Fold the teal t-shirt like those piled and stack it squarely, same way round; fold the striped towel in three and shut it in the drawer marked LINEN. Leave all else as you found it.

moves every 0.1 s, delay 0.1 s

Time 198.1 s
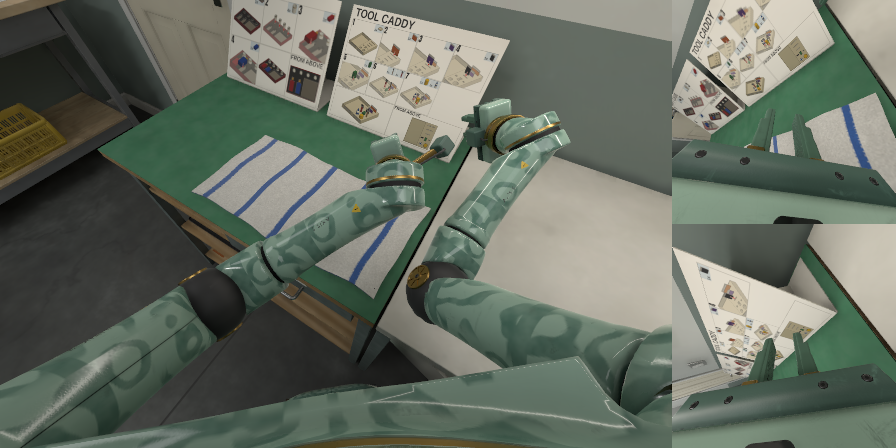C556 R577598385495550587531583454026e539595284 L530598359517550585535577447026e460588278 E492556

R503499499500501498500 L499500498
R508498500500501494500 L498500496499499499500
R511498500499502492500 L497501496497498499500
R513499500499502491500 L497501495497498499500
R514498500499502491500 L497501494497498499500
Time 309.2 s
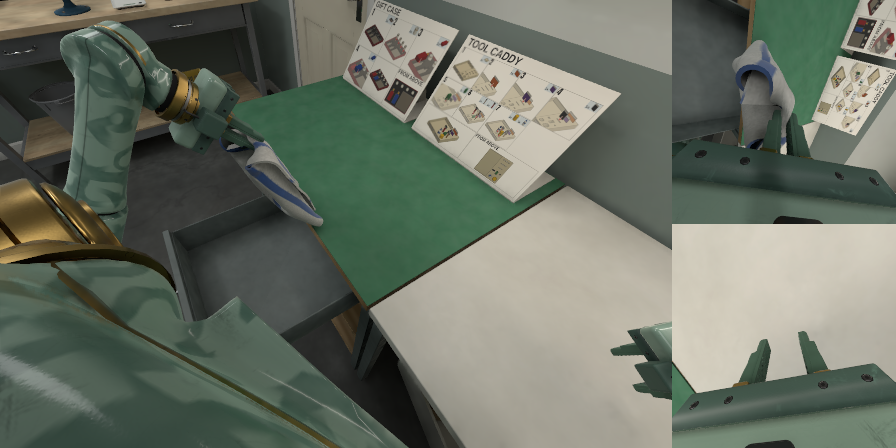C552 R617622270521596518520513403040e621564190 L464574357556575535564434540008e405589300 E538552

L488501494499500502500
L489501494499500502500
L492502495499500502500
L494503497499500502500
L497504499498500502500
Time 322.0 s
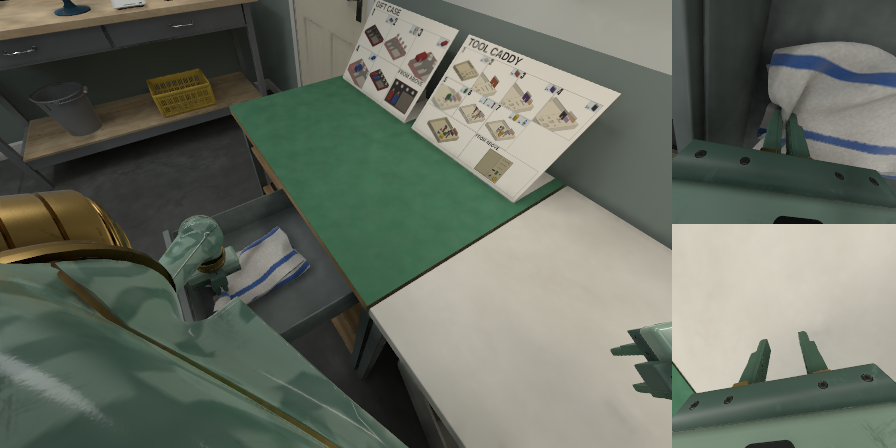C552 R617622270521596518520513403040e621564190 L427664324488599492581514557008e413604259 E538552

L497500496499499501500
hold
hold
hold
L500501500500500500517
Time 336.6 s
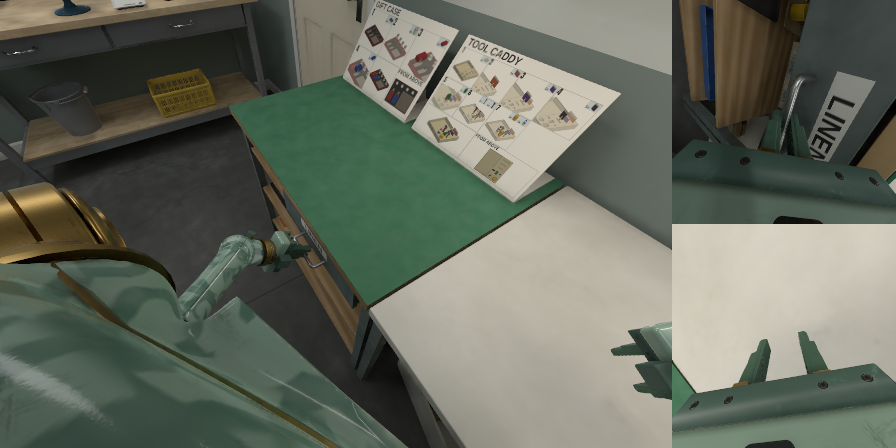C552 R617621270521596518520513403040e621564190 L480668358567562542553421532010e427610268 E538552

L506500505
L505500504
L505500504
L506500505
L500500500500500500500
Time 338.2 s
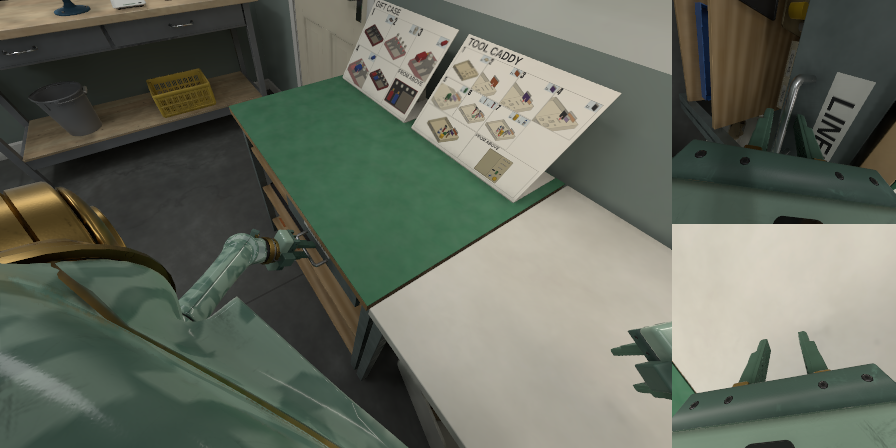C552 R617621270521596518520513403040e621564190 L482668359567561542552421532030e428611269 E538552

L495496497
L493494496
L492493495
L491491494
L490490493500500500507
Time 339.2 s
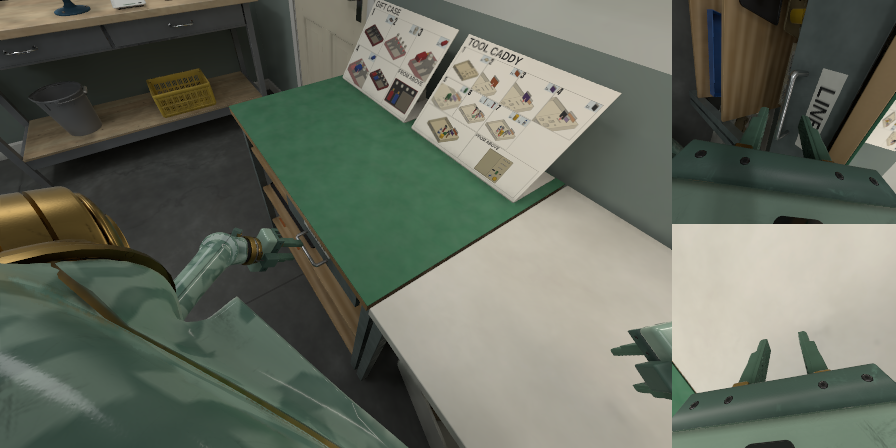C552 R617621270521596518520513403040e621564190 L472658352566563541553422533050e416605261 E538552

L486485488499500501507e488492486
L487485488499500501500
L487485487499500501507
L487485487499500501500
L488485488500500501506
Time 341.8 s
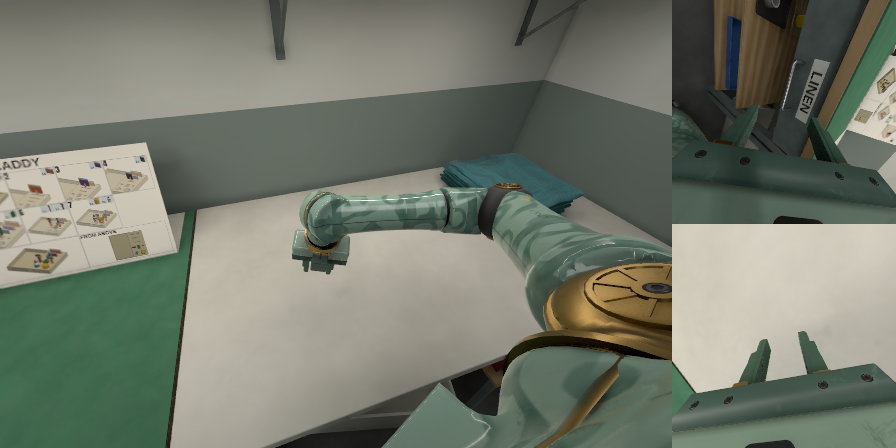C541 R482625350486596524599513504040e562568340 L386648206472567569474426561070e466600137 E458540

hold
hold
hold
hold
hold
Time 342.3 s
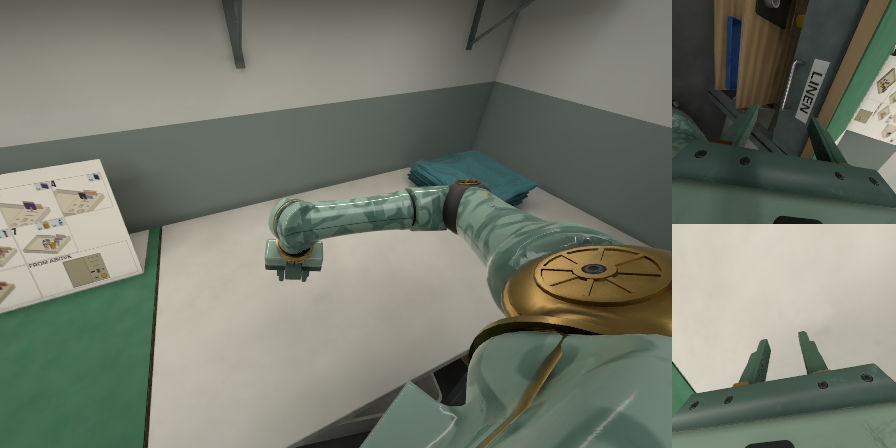C540 R476626349485596523599513509040e557568343 L387649201469567568471426560070e471600135 E455540

hold
hold
hold
hold
hold
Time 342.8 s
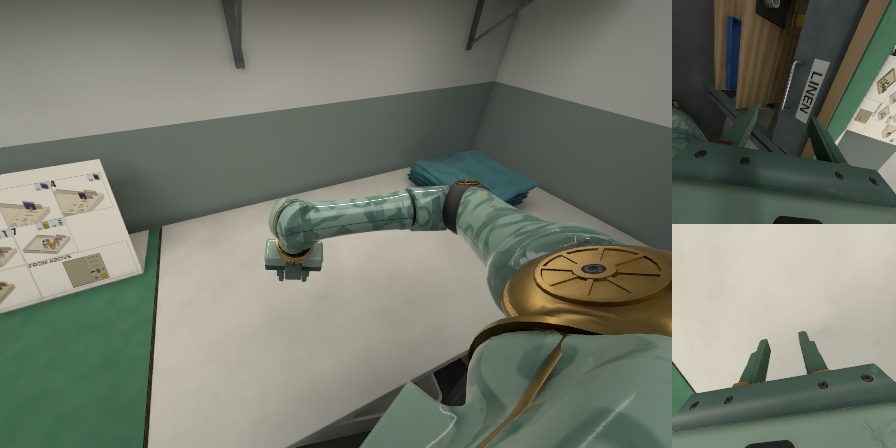C540 R476626349485596523599513509040e557568343 L387649201469567568471426560070e471600135 E455540

done
